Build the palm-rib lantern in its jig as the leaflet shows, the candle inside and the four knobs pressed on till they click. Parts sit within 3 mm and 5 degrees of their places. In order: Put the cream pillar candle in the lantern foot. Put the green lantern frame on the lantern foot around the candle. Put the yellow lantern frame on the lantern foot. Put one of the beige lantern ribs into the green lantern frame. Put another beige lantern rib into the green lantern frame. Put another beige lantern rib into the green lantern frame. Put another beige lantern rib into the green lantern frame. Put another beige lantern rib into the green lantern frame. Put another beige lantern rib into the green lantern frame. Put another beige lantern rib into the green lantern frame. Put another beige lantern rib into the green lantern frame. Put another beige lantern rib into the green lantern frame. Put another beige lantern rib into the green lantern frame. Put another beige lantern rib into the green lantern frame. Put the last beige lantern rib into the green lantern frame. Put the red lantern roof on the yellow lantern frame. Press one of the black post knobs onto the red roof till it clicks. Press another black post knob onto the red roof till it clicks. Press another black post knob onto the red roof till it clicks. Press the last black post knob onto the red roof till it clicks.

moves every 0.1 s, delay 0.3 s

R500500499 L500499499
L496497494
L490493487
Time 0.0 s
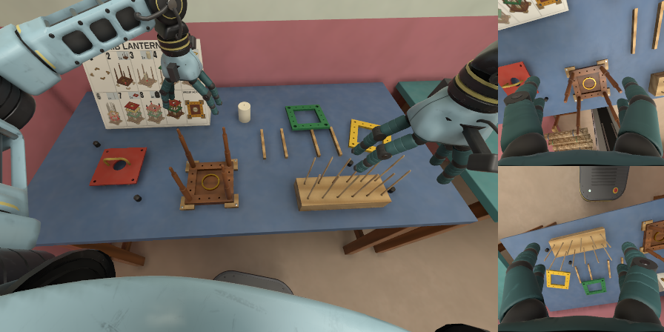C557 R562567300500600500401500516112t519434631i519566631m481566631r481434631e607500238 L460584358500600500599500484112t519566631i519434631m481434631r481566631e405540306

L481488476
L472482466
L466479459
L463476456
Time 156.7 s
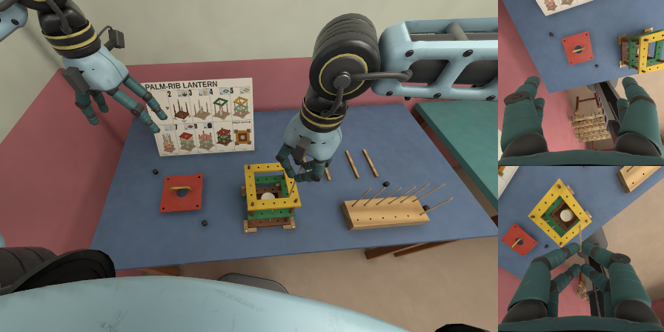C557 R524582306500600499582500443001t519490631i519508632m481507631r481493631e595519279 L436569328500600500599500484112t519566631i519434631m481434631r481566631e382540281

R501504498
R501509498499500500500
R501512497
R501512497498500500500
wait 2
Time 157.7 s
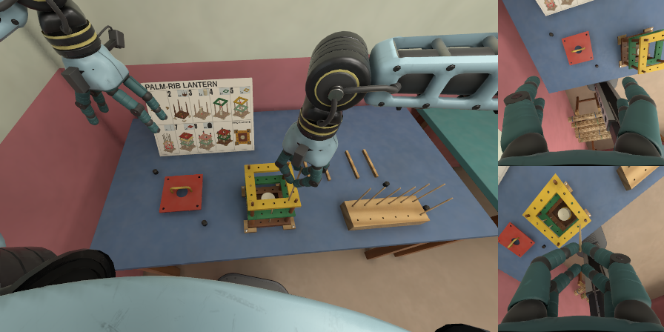C557 R524586305500600497582498443001t519490631i519508632m481507631r481493631e595521280 L436569328500600500599500484112t519566631i519434631m481434631r481566631e382540281

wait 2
R498500498
R495500497
R493501497
R494502497
R496505498
R499511499
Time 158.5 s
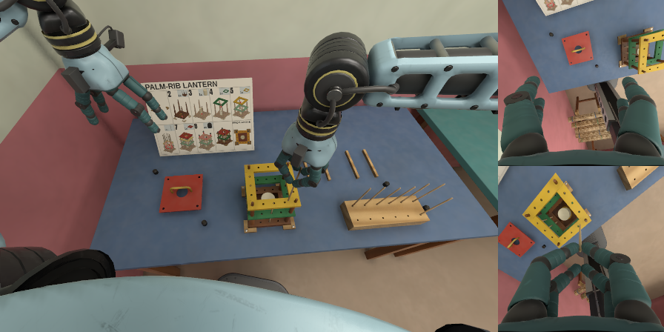C557 R523587305500600497582498443001t519490631i519508632m481507631r481493631e594521280 L436569328500600500599500484112t519566631i519434631m481434631r481566631e382540281

R500526499
R501541499
R501549499
R501549498
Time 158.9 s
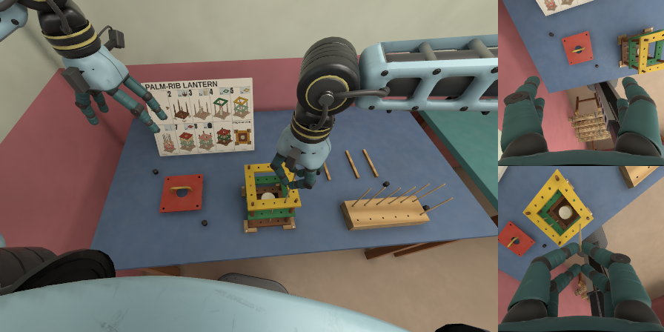C557 R522588305500600497582498443001t519490631i519508632m481507631r481493631e593521282 L436569328500600500599500484112t519566631i519434631m481434631r481566631e382540281

R501542498
R501536498501500501500e495514507
R501540499
R502547499
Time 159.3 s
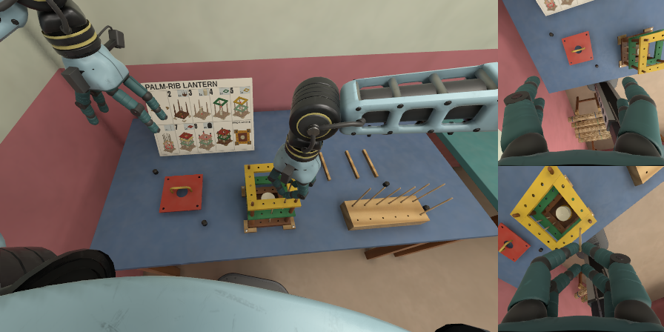C557 R521602305500600497582498443001t519490631i519508632m481507631r481493631e592527285 L436569328500600500599500484112t519566631i519434631m481434631r481566631e382540281

R502549499
R502542499i500498499
R501527499t500501500i500499500m500499500
Rt500499500i500501500m500501500r500499500
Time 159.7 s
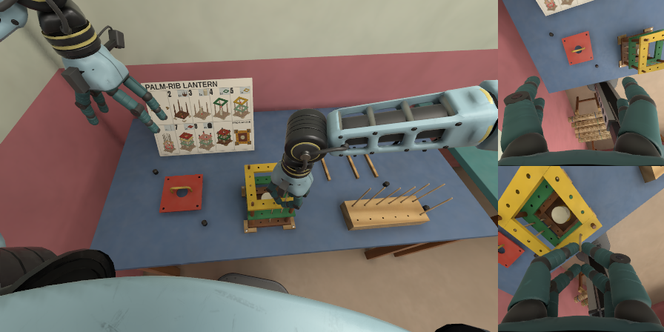C557 R521616305500600497582499443001t519490631i519508632m481507631r481493631e590533288 L436569328500600500599500484112t519566631i519434631m481434631r481566631e382540281

Rt500496500i500503500m500504500r500496500
Rt500494500i500505500m500505500r500494500
Rm500505500r500495500
Ri500505500
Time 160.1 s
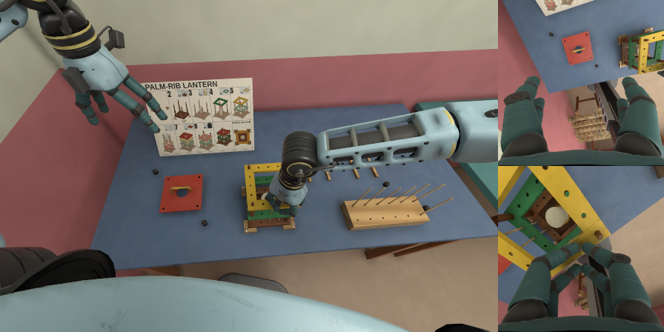C557 R522627305500600497582499443002t518490631i519509632m481507631r481493631e589538289 L436569328500600500599500484112t519566631i519434631m481434631r481566631e382540281

Rt500498500
Ri500504500
hold
Ri500502501
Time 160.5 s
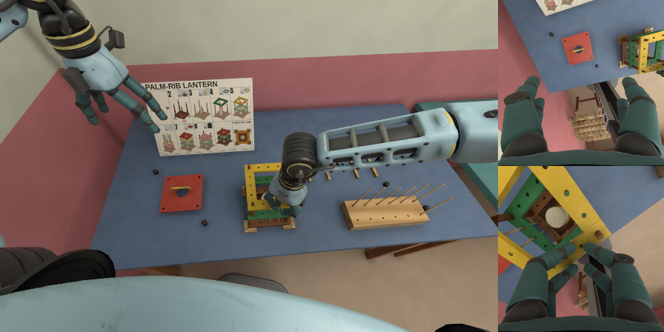C557 R522627305500600498582499443010t519485631i519512631m481512631r481487631e589539289 L436569328500600500599500484112t519566631i519434631m481434631r481566631e382540281

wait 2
R501490499t500502500
R502481499
R509478499m500501500r500499500
R520484498i500499499
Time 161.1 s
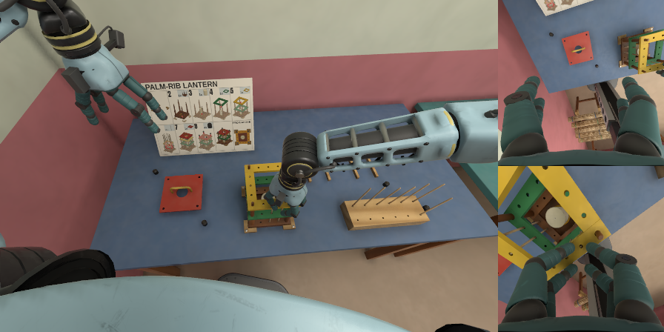C557 R522627305500600498582499443015t519484631i519515632m481513631r481487631e589539289 L436569328500600500599500484112t519566631i519434631m481434631r481566631e382540281

R536490499500499500500
R550493499e537493472
R561496500
R566499499500499499500
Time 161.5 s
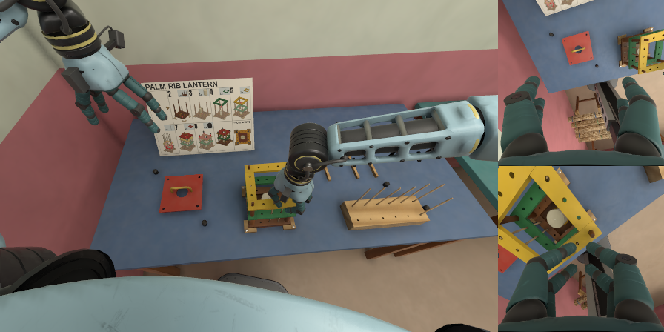C557 R525621305499600498582499443013t519486631i519515632m481514631r481486631e592536287 L436569328500600500599500484112t519566631i519434631m481434631r481566631e382540281

R569501499500498499500
R570502499
R570502500501498499500e537514449
R570503499
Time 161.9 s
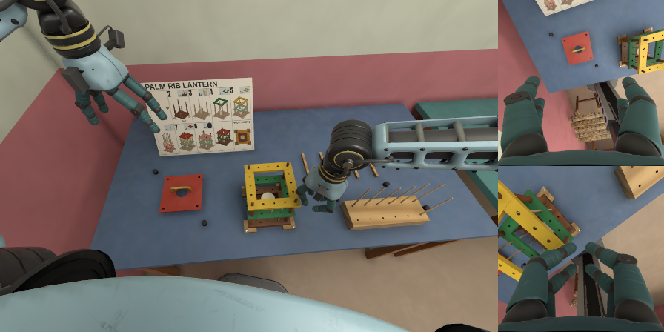C557 R544620306499600498583500444012t519486631i519514631m481514631r481486631e605534277 L436569328500600500599500484112t519566631i519434631m481434631r481566631e382540281

R571503499
R571503499500499499500e521518452
R571502500500498499500e516516455
R571502500
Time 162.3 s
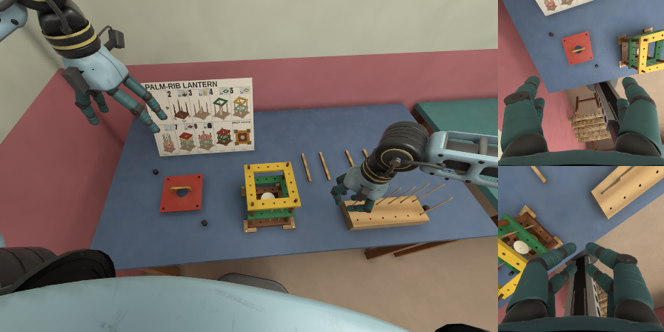C557 R567621306499600499584500446012t519486631i519514631m481514631r481486631e618538260 L436569328500600500599500484112t519566631i519434631m481434631r481566631e382540281

R571502500
R571502500500499498500
R571502500501499498500
R571502500501498499500
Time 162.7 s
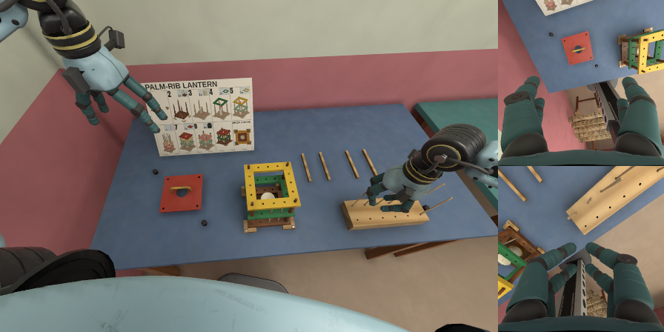C557 R589621307499600499585501447012t519486631i519514631m481514631r481486631e625543244 L436569328500600500599500484112t519566631i519434631m481434631r481566631e381540281

R571502500
R570502500500498499500
R570502500
R568502500501499498500
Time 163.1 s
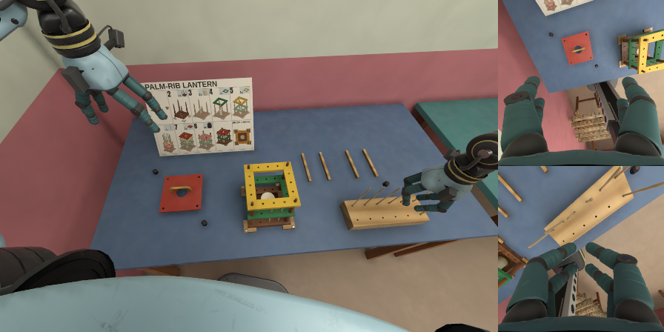C557 R612622307499600500586501448012t519486631i519514631m481514631r481486631e626546235 L436568328500600500599500484112t519566631i519434631m481434631r481566631e381540281

R559501500501499498500
R547500500e498497510
R529500500
hold
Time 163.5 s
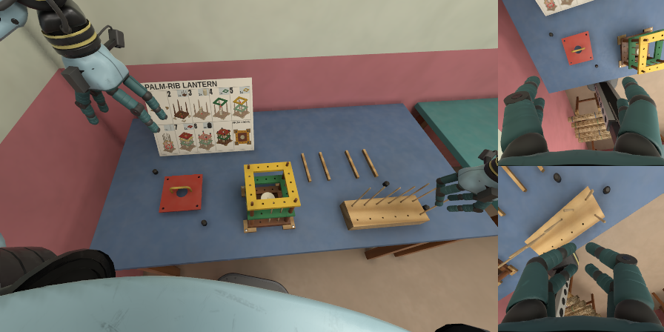C557 R635623308499600500586501450012t519486631i519514631m481514631r481486631e626547234 L436568328500600500599500484112t519566631i519434631m481434631r481566631e381540281

hold
hold
hold
hold
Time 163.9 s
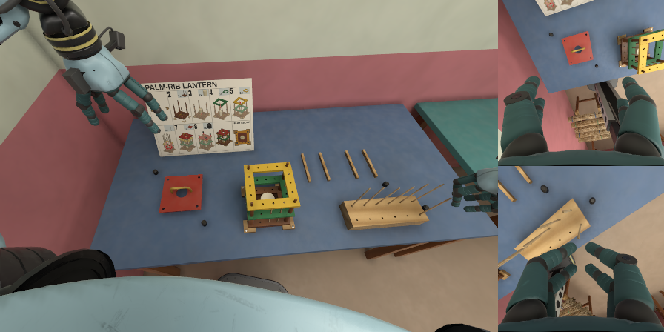C557 R644624308500600500587500450012t519486631i519514631m481514631r481486631e626547237 L436569328500600500599500484112t519566631i519434631m481434631r481566631e381541281

hold
R499499499
R498499499
hold
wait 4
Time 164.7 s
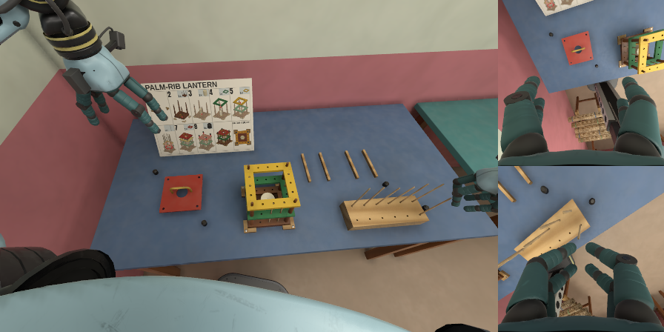C557 R644624308500600500587500450012t519486631i519514631m481514631r481486631e626547237 L436569328500600500599500484112t519566631i519434631m481434631r481566631e381540281

hold
R499508501
R499517503
R499523503
R499522502
R499516500
R499510498
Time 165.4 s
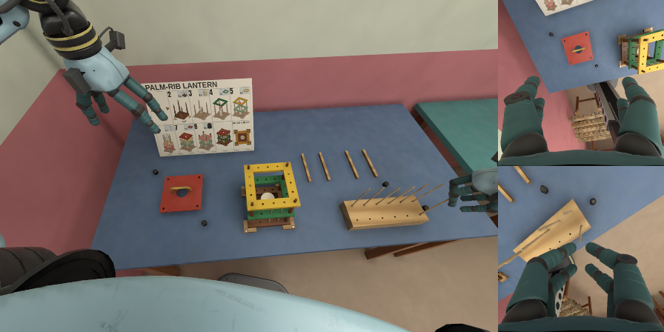C557 R644627309500600500587500450012t519486631i519514631m481514631r481486631e626547238 L436569328500600500599500484112t519566631i519434631m481434631r481566631e381541281

R499505498
hold
hold
hold
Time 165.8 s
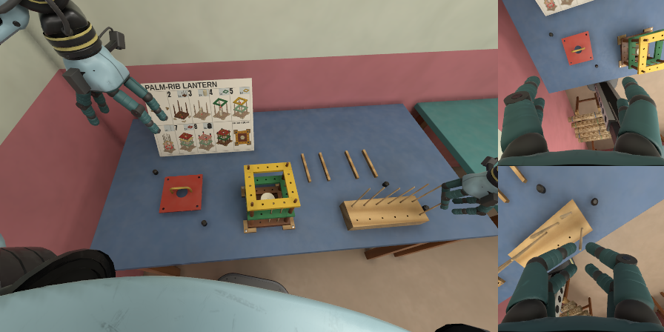C557 R644633309500600500587500450012t519486631i519514631m481514631r481486631e625548240 L436569328500600500599500484112t519566631i519434631m481434631r481566631e381540281

Rt500504500i500495500m500495500r500506500
hold
Rt500505500m500495500
Rt500505500i500495500m500495500r500506500
Rt500505500i500495500m500495500r500505500
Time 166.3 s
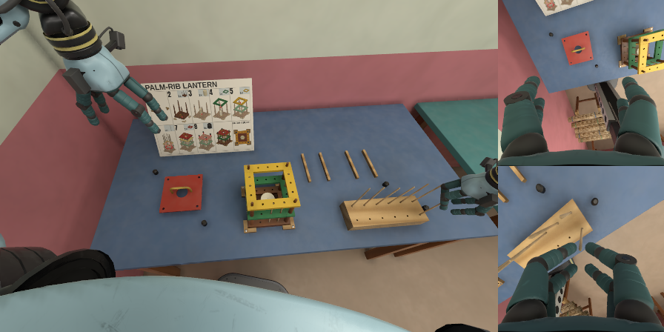C557 R644633309500600500587500450009t519488631i519513631m481512631r481488631e625548241 L436569328500600500599500484112t519566631i519434631m481434631r481566631e381540281

Rt500501499i500498499m500499499r500502499
Ri500497499m500498499r500502499
R500499499i500497498
R501499498
Ri500498499
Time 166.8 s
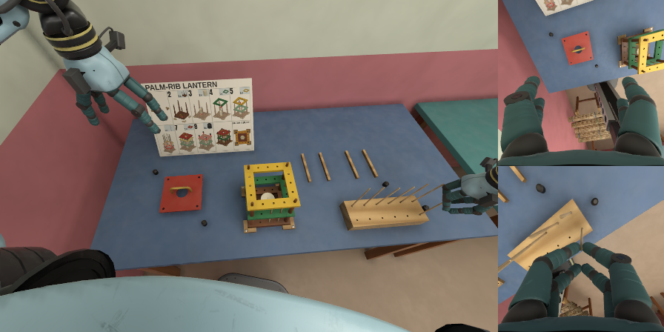C557 R644633309500600500587500450002t518491631i519509632m481508631r481493631e625548241 L436569328500600500599500484112t519566631i519434631m481434631r481566631e381541281

hold
hold
hold
R499494499
R500487499
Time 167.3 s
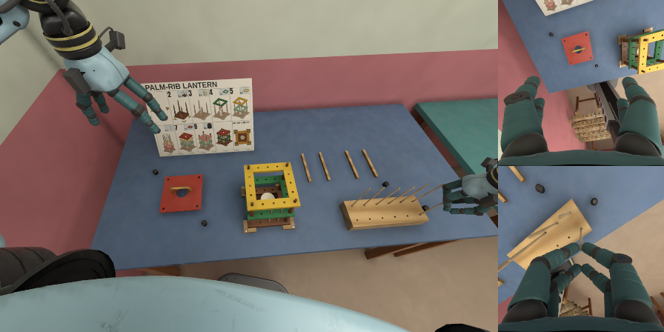C557 R644633309500600500587500450002t519491631i519509631m481508631r481493631e625548240 L436569328500600500599500484112t519566631i519434631m481434631r481566631e381540281

R500477499
R498469499
R490459499
R478454498
R462457498
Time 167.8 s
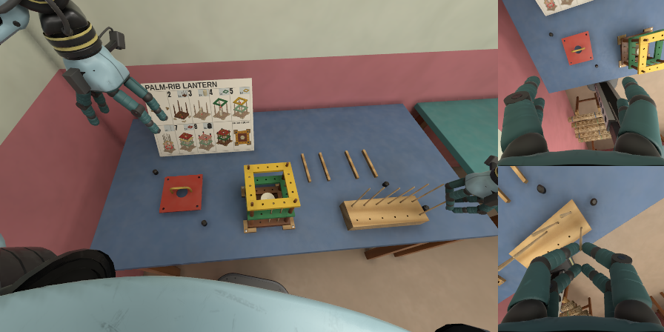C557 R645630309500600500587500450002t519491631i519509631m481508631r481493631e626548239 L436569328500600500599500484112t519566631i519434631m481434631r481566631e381540281

R448463497
R438469497499501501500
R432473497
R430475497499502501500
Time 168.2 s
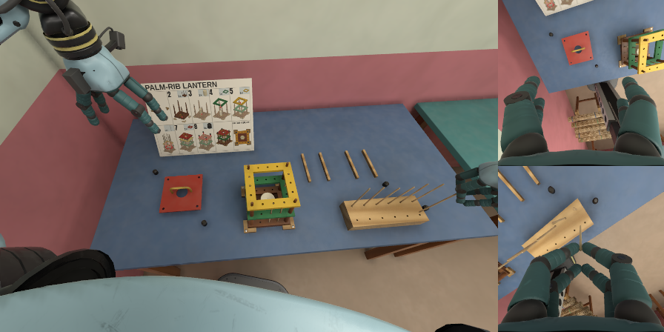C557 R639616309501600501587500450002t519491631i519509631m481508631r481493631e626546234 L436569328500600500599500484112t519566631i519434631m481434631r481566631e381541281

R429475497
R429475497
R429475497500501501500e497487519
R429475497500501501500
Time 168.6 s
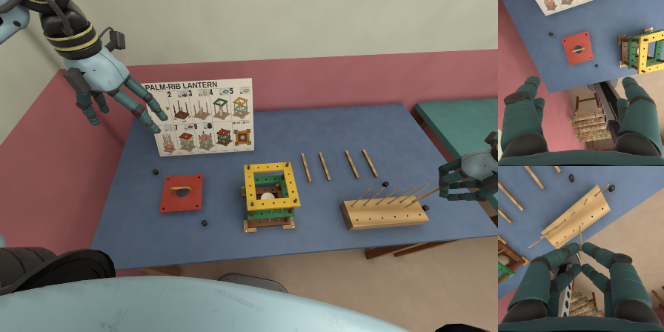C557 R619607308501600500586500449002t519491631i519509631m481508631r481493631e626546232 L436569328500600500599500484112t519566631i519434631m481434631r481566631e381540281

R429475496
R429475496499501501500
R429475496499502501500
R429476497e484473542
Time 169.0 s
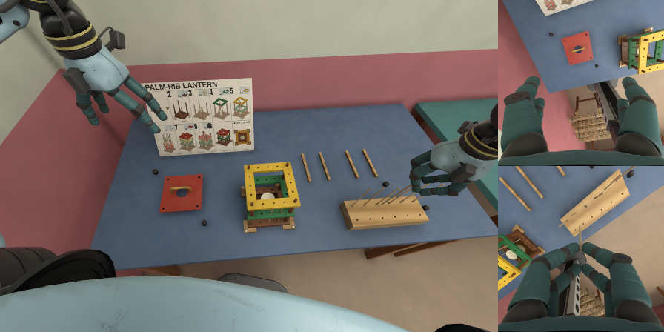C557 R596598307501600501586500448002t519491631i519509631m481508631r481493631e626542237 L436569328500600500599500484112t519566631i519434631m481434631r481566631e381540281

R429476497
R429476496500501502500
R429476496500501502500
R428477496
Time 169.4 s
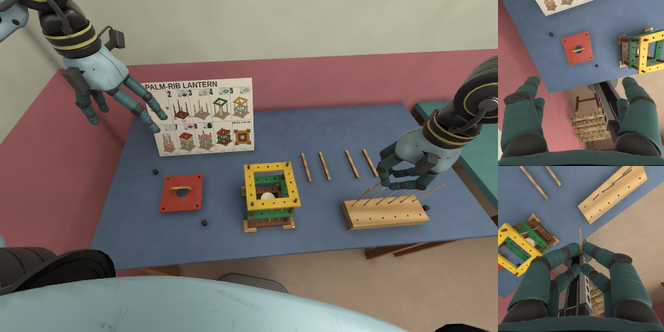C557 R573590306501600500585499447002t519491631i519509631m481508631r481493631e623535248 L436569328500600500599500484112t519566631i519434631m481434631r481566631e382540281

R428480496500501501500e459472545
R427485496499502501500e453474544
R426491496e449478542
R426499496e445484540
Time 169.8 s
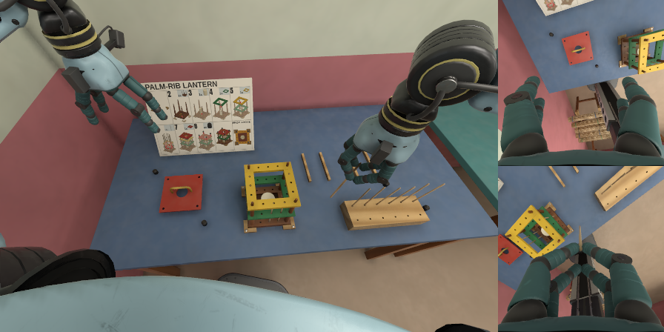C557 R550582306501600501584500446002t519491631i519509631m481508631r481493631e614526263 L436569328500600500599500484112t519566631i519434631m481434631r481566631e382540281

R428506496500501502500
R439510496
R452511496
R471508497
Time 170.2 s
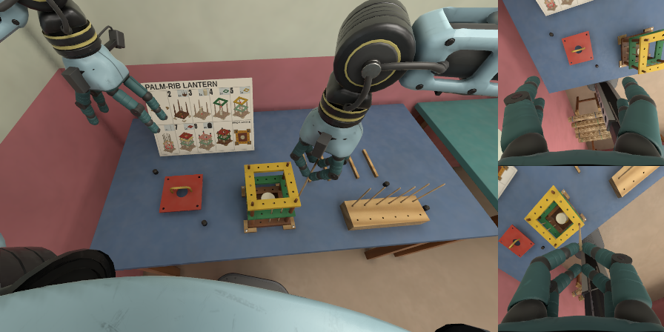C557 R527578305501600500583499444002t519491631i519509631m481508631r481493631e597518277 L436569328500600500599500484112t519566631i519434631m481434631r481566631e382540281

hold
R496501498
hold
hold
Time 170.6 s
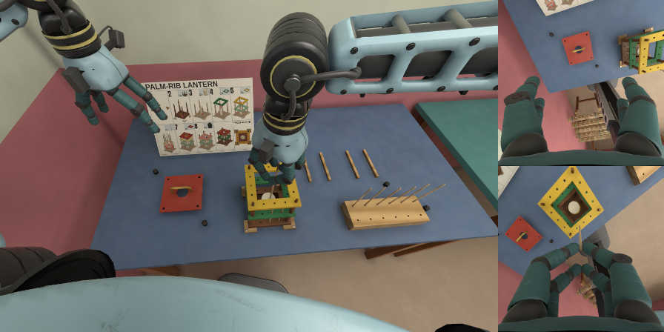C557 R510582304501600500583499444002t519491631i519509631m481508631r481493631e583516285 L436569328500600500599500484112t519566631i519434631m481434631r481566631e382540281

hold
hold
hold
R502500499
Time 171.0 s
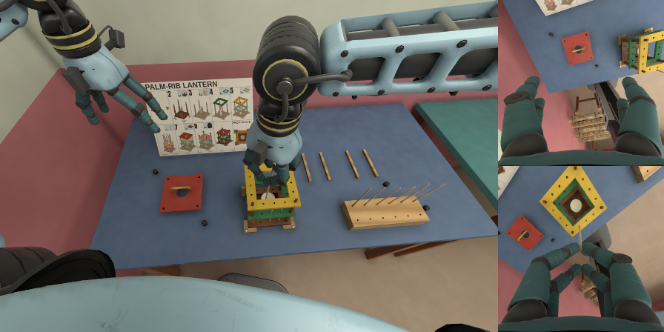C557 R508582304500600500583500444002t518491631i519509631m481508631r481493631e582517285 L436569328500600500599500484112t519566631i519434631m481434631r481566631e382540281

R502500498500501500500
R502500498
hold
hold
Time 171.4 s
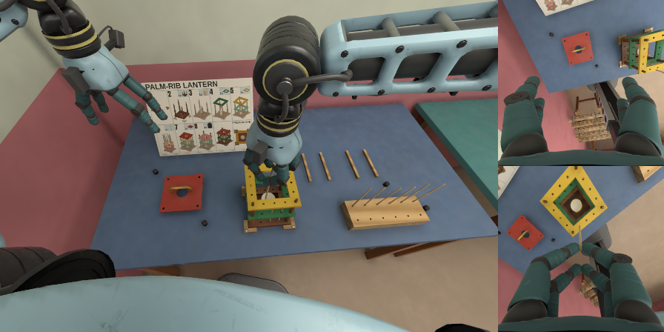C557 R508582304500600500583500444002t519491631i519509631m481508631r481493631e582517285 L436569328500600500599500484112t519566631i519434631m481434631r481566631e382540281

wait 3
R501504499500500499500
R500509499
R500512499499500498500
R500512499
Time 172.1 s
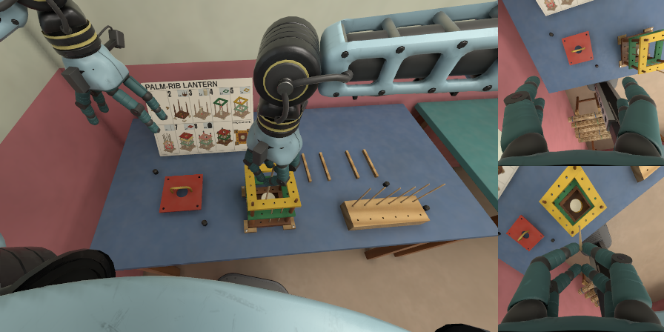C557 R508582304500600500582500443002t519491631i519509631m481508631r481493631e582517285 L436569328500600500599500484112t519566631i519434631m481434631r481566631e382540281

R500508499499500499500
hold
R501501499
hold
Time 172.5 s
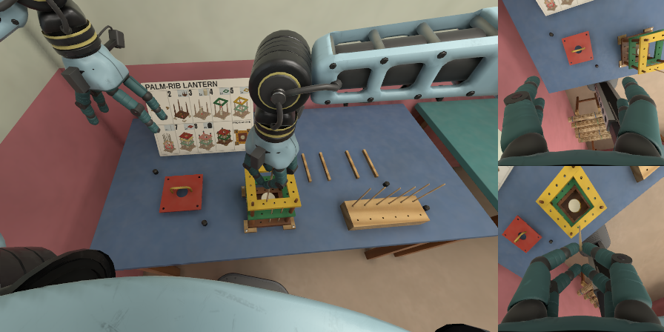C557 R508586304502600499582498443002t518491631i519509631m481508631r481493631e581518286 L436569328500600500599500484112t519566631i519434631m481434631r481566631e382540281

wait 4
R499500498
R496501497
R495501497
R495502497
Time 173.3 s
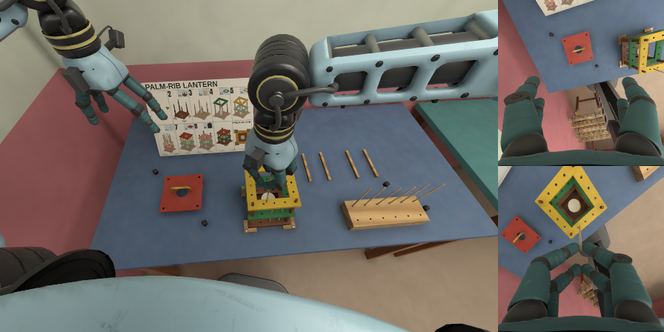C557 R508586304502600499582497443002t519491631i519509631m481508631r481493631e580518287 L436569328500600500599500484112t519566631i519434631m481434631r481566631e382540281

R497505497
R499511498
R500526498
R501541499
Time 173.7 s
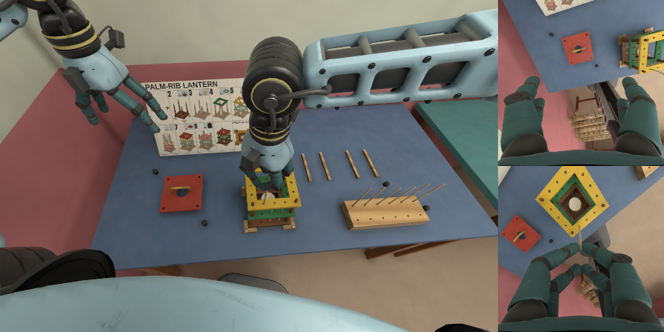C557 R506587303502600499582497443002t519491631i519509631m481508631r481493631e579518287 L436569328500600500599500484112t519566631i519434631m481434631r481566631e382540281

R501549498
R501549499
R501541498
R501536498e493512506
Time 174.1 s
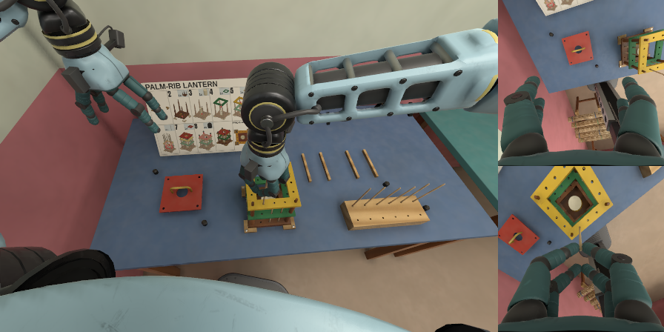C557 R506596303502600498582497443002t519491631i519509631m481508631r481493631e578521289 L436569328500600500599500484112t519566631i519434631m481434631r481566631e382540281

R501540498e492516507
R501547499e491520508
R501548499
R501541499t500501500m500499499r500501499
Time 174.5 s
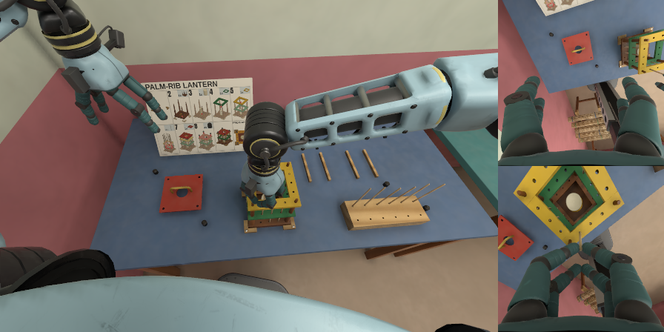C557 R506610303502600498582497443002t519491631i519509631m481508631r481493631e576527292 L436569328500600500599500484112t519566631i519434631m481434631r481566631e382540281

R501527499i500499500m500499500
Rt500499500i500501500m500501500r500499500
Rt500497500i500503500m500503500r500497500
Rt500495500i500504500m500505500r500495500
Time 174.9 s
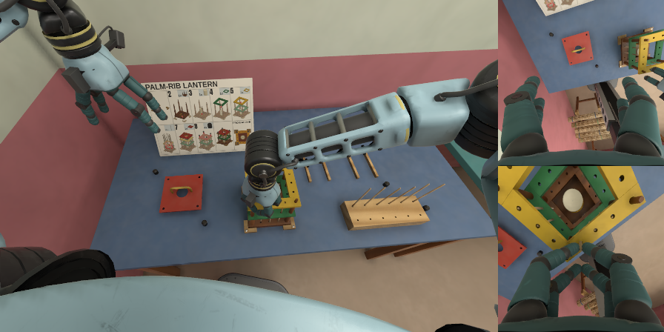C557 R506625303503600498582497443002t518490631i519509631m481508631r481493631e572534294 L436569328500600500599500484112t519566631i519434631m481434631r481566631e382540281

Ri500504500m500504500r500496500
hold
Rt500498500
hold
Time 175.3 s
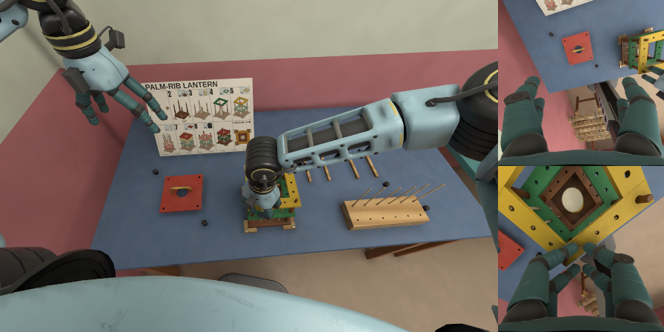C557 R506627303502600499582497443008t519487631i519512631m481511631r481490631e572536295 L436569328500600500599500484112t519566631i519434631m481434631r481566631e382540281

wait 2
R504493499500501500500t500501500
R510486500500503500500t500502500m500502500r500497500
R522480503500506500500t500501500
R534480505500510500500
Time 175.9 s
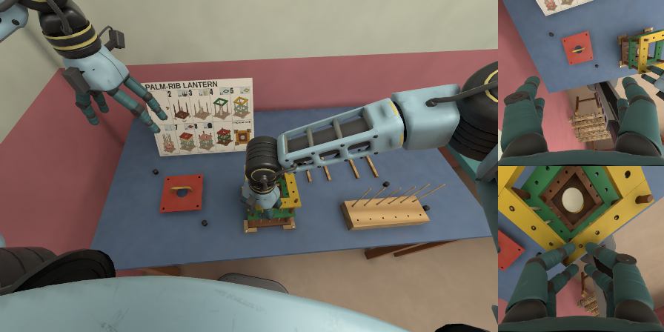C557 R506627303502600499582497443013t519485631i519514631m481512631r481489631e572536295 L436569328500600500599500484112t519566631i519434631m481434631r481566631e382540281

R548485508500515500500
R558492510500518500500
R564497511500520500500
R566499512500521500500e548496470
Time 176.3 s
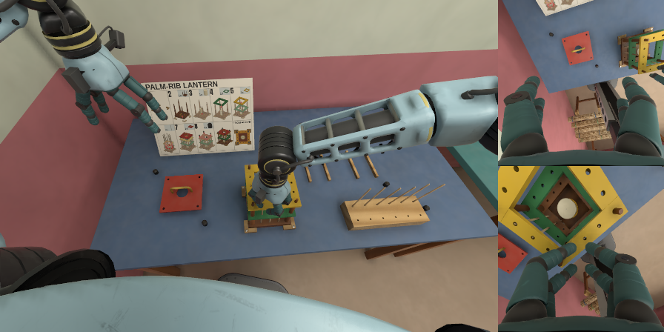C557 R513622305502600499578498437011t519486631i519514631m481514631r481486631e578533293 L436569328500600500599500484112t519566631i519434631m481434631r481566631e382540281

R566500511501521500500e545498468
R566501512501521500500e541500467
R566502511501521500500e540508465
R566504511500521500500e538515464
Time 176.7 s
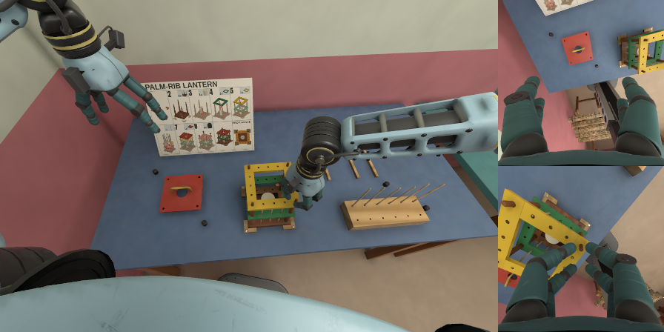C557 R533620309501600499562498421012t519486631i519514631m481514631r481486631e594531285 L436569328500600500599500484112t519566631i519434631m481434631r481566631e382540281

R567504511500521499500e534517464
R567505512500521499500e530520465
R567505512501521499500e525519467
R565505511501520499500
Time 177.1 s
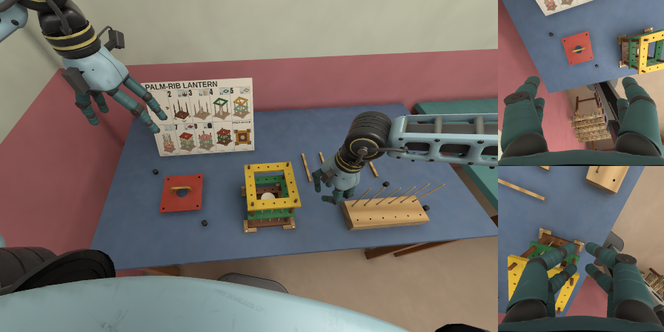C557 R554621313499600499542500409012t519486631i519514631m481514631r481486631e608532273 L436569328500600500599500484112t519566631i519434631m481434631r481566631e382540281

R556504509501517499500
R544503507500514499500
R527502504
hold
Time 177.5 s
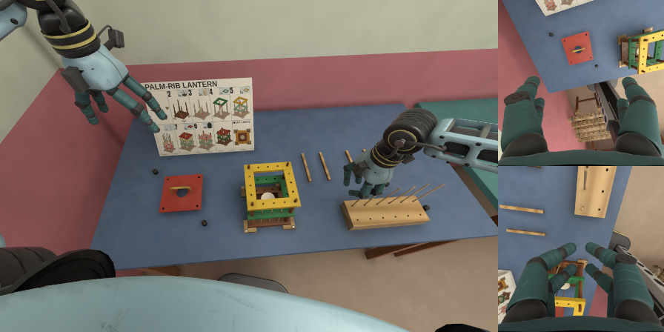C557 R575622318499600500519500402012t519486631i519514631m481514631r481486631e618538261 L436568328500600500599500484112t519566631i519434631m481434631r481566631e381540281

R505500500
R501499499
hold
hold
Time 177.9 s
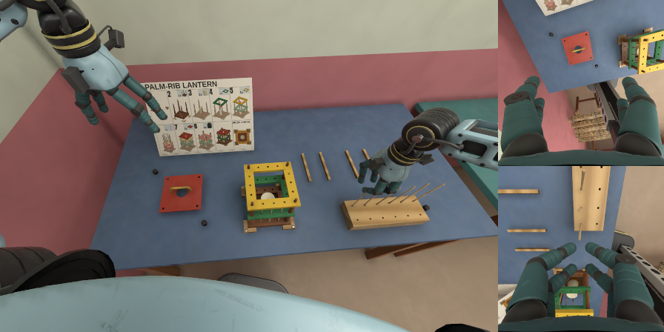C557 R584623319500600500510500401012t519486631i519514631m481514631r481486631e620540257 L436568328500600500599500484112t519566631i519434631m481434631r481566631e381540281

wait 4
R500509500
R500518501501501500500
R500524501
R500523501e499513505
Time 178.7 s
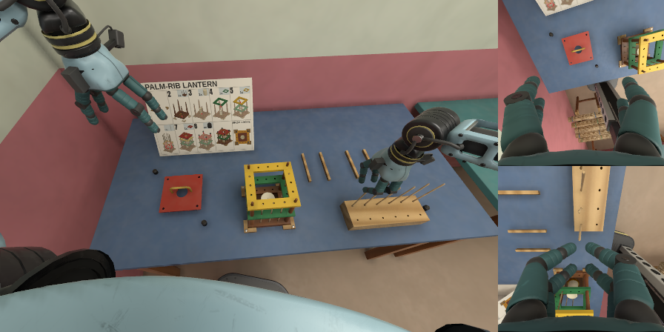C557 R585623319500600500510500401012t519486631i519514631m481514631r481486631e620540257 L436568328500600500599500484112t519566631i519434631m481434631r481566631e382540281

R500517499
R500511499
hold
R500502499
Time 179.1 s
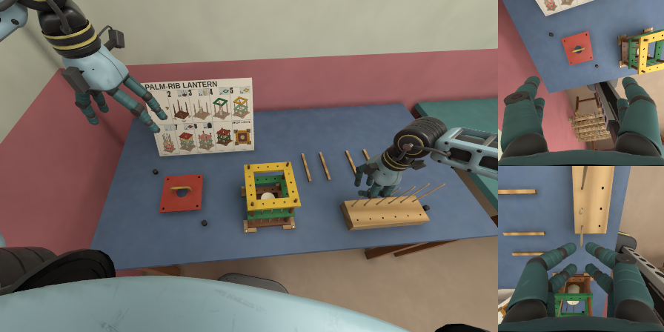C557 R585631320500600500509500400012t519486631i519514631m481514631r481486631e619543259 L436569328500600500599500484112t519566631i519434631m481434631r481566631e382541281

hold
Rt500504500i500495500m500495500r500505500
hold
Rt500504500i500495500m500495500r500505500
Rt500504500i500494500m500495500r500505500
